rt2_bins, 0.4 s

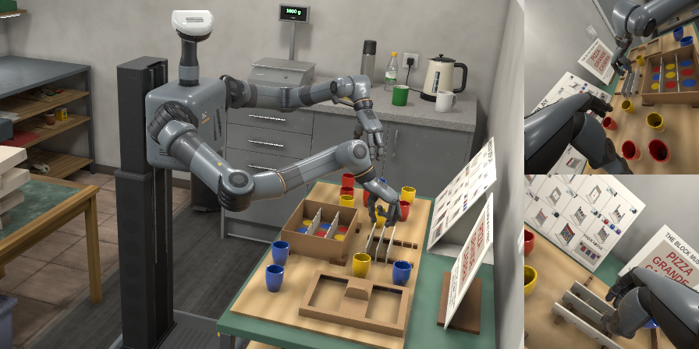R 702 -93 113, -2 1 -100, 100 -2 -2, 24, tips 17 26 123, 25 67 125, 6 67 124, -13 40 66. L 595 206 212, -1 0 -100, -70 72 1, 96, tips 17 13 122, 29 -106 123, 6 -107 125, -13 -40 67. Base. Camera 824 -1721 878, -27 89 -37, 95 31 5

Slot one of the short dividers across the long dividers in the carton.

0 151 128 111 127 127 128 190 128 128 128 128 128 128 128 128 128 128 128 128 128 128 128 128 128 128 0 128 128 128 128 128 128 128 128 128 128 128 128 128 128 128
